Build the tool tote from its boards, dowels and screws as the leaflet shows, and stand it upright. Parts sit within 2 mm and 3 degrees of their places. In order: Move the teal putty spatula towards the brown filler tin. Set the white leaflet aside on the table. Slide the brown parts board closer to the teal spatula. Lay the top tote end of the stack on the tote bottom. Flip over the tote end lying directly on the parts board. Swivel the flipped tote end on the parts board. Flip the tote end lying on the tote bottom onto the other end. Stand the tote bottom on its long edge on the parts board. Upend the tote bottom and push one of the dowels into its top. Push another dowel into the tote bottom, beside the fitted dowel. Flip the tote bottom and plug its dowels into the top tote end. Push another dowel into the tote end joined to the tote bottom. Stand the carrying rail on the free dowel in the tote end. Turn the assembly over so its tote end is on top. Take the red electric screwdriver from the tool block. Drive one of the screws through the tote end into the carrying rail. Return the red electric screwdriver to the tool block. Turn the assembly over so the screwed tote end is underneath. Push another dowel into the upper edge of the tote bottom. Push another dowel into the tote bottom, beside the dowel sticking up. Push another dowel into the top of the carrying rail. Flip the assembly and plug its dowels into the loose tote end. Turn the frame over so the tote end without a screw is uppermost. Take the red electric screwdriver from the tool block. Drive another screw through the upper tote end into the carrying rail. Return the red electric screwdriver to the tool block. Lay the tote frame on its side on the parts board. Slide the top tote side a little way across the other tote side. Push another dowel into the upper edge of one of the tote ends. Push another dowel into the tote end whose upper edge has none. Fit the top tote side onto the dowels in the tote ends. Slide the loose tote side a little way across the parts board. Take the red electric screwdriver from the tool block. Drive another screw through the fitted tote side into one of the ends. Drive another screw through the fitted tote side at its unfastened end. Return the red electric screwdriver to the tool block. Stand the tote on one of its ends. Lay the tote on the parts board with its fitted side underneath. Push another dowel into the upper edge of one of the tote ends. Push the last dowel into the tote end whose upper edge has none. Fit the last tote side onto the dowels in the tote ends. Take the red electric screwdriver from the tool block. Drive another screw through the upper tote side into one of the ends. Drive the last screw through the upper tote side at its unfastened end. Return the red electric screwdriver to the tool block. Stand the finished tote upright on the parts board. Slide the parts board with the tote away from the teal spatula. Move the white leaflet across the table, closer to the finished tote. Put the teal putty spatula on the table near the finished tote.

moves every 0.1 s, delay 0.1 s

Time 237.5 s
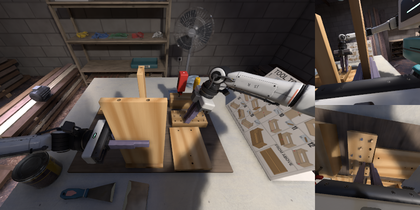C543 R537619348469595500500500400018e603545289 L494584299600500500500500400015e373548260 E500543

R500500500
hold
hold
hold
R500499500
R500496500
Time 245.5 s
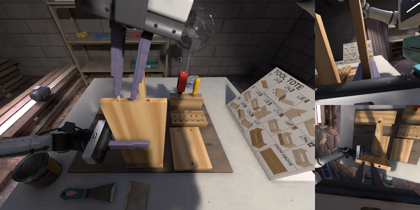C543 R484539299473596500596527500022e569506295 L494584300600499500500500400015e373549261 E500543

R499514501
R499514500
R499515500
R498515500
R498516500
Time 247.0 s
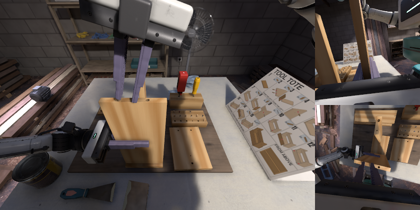C543 R484541299473596500596527500022e570507295 L494584300600499500500500400015e373549261 E500543

hold
hold
hold
hold
R499505501
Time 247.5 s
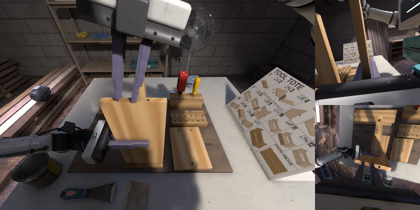C543 R484541299474597500597526500022e569507295 L494584300600499500500500400015e373549260 E500543

hold
R499503501
R499501501
R499496500
R499491500
R502486501500501500500
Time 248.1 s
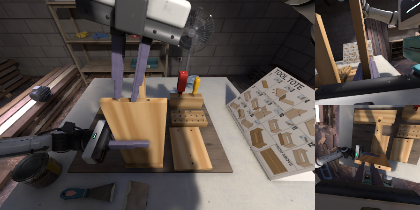C543 R484540299474597500597526500022e569506295 L494584299600499500500500400015e373549260 E500543

R505484504499502501500
R512489509497505503500
R520497514494508504496
R531507521492512506500
R538513526490515507500
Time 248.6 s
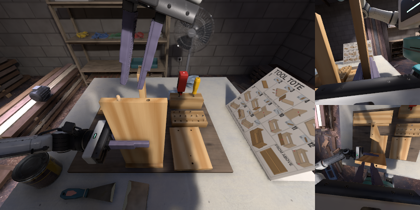C543 R489534303471596497595529492022e574506294 L494584299600499500500500400015e373549260 E500543

R542516529489517508500
R543518530488518509500
R543521530489518508500
R541523529490519506500
R538528526490520503500
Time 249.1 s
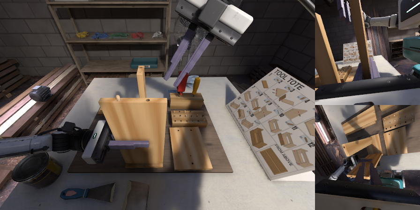C543 R511543318454588490581538456018e598521290 L494584299600499500500500400015e373549260 E500543

R536533525491521502500
R534539524491523499500
R532543522492524497500
R530547520492525495500
R529550518492525494500
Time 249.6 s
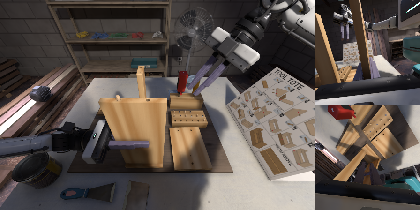C543 R531562332449586496554528421018e612533282 L494584299600499500500500400015e373549260 E500543

R529551518493525494500
R529551517493526494500
R529551517492526494500
R529550517492525493500
R528548516493524494500
